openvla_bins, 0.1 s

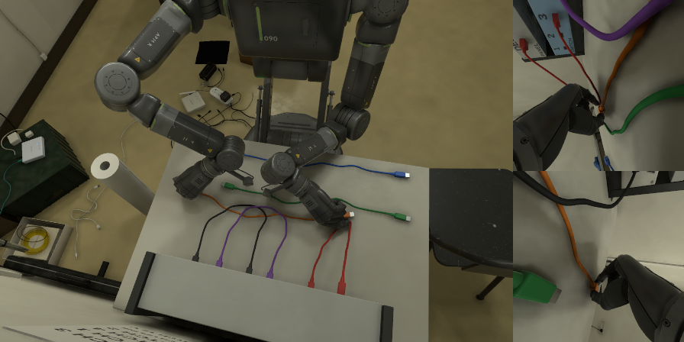R -216 42 958, -55 -2 84, -52 79 -32, 2, tips 15 33 124, 16 58 125, 6 44 65, -10 41 58, -22 40 52. L 232 107 881, 84 8 53, -21 -87 45, 3, tips 16 -46 120, 14 -84 125, 6 -44 70, -10 -40 62, -21 -40 56. Camera 1653, -9 -43 -90

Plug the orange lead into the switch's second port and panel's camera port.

128 128 128 128 128 128 0 128 128 128 128 128 128 128 129 127 128 128 128 128 128 128 128 129 127 128 128 128 70 128 140 128 128 127 128 128 128 128 128 128 128 128 128 128
